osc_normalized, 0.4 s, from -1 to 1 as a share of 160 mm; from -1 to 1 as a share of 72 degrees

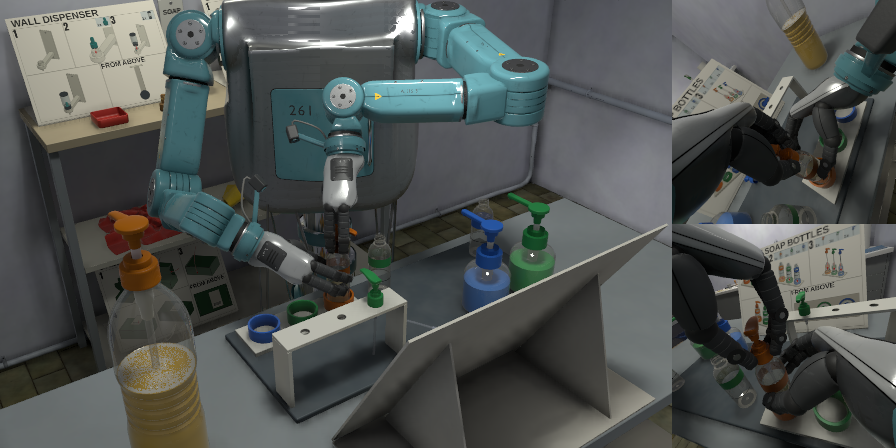R 471 0 83, -41 72 -57, 89 46 -5, 40, tips 15 19 124, 24 74 125, 6 74 125. L 466 5 139, 0 -1 -100, -100 3 0, 14, tips 15 -31 124, 24 -59 125, 5 -61 125. Base. Camera 1445 -40 707, -88 4 -48, 6 100 -2

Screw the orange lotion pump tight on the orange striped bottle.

[0.000, 0.000, 0.000, 0.000, 0.000, 0.000, 0.58, 0.001, 0.010, -0.002, 0.000, -0.026, 0.000, 0.000, -0.026, 0.000, 0.000, -0.003, -0.008, 0.004, 0.001, -0.098, 0.99, 0.000, 0.000, 0.000, 0.000, 0.000, 0.000, 0.000, 0.000, 0.000, 0.000, 0.000, 0.000]
